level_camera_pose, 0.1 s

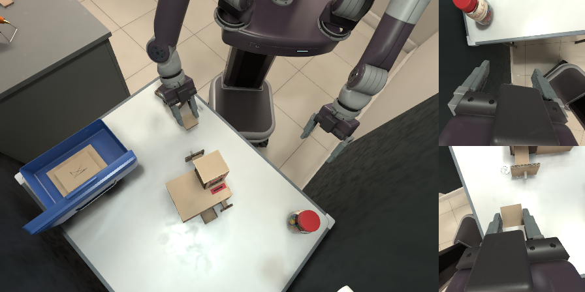R -13 683 357, 32 84 -44, -81 1 -58, 46. L 377 619 254, -11 91 -41, -51 30 80, 94. Camera 745, 12 93 36, 99 -13 0
R497671339532584456419501442046 L594655314489591459449530580094

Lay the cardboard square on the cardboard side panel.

R486668338530584455416501445042
